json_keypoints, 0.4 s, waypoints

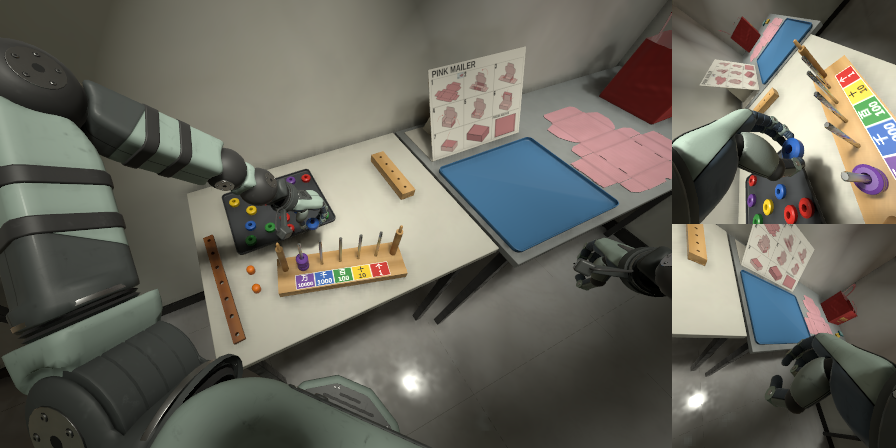R 477 -309 237, 0 0 -100, 99 -14 0, 9, tips 15 24 91, 15 55 91, 5 37 62, -9 34 55. L 472 220 144, 1 1 -100, -82 58 0, 26, tips 13 -20 105, 20 -58 106, 5 -59 105, -8 -35 49. Base. Head 21 54. Camera 122 26 692, 54 20 -81, 35 -94 0
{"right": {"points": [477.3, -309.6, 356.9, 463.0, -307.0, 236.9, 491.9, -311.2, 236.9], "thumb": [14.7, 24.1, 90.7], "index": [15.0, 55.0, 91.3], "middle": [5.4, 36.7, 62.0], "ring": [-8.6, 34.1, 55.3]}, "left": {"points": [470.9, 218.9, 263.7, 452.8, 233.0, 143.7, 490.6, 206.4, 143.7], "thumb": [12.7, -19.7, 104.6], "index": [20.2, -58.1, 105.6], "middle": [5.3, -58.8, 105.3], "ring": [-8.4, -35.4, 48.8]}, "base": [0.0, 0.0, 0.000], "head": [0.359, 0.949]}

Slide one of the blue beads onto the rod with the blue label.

{"right": {"points": [477.3, -310.2, 356.8, 463.1, -307.5, 236.8, 491.9, -311.7, 236.8], "thumb": [14.3, 23.9, 90.7], "index": [15.0, 55.1, 91.3], "middle": [5.4, 37.0, 61.2], "ring": [-8.6, 34.1, 55.4]}, "left": {"points": [428.8, 182.0, 286.6, 416.3, 192.1, 166.7, 441.6, 173.5, 166.6], "thumb": [13.0, -26.9, 103.4], "index": [19.7, -54.8, 104.9], "middle": [5.3, -55.4, 104.4]}, "base": [0.0, 0.2, 0.000], "head": [0.357, 0.948]}
